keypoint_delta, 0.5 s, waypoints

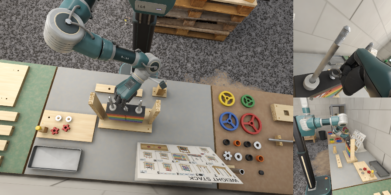R -34 691 211, -24 90 -35, -67 -42 -61, 0, tips 21 44 81, 17 51 125, 6 43 74, -10 40 66, -22 39 60. Base. Camera 933, 10 93 34, 99 -10 0

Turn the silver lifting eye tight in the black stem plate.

R530501490499500500499500500t500500500i500497499m500500500r500500501l500500500 B500500501
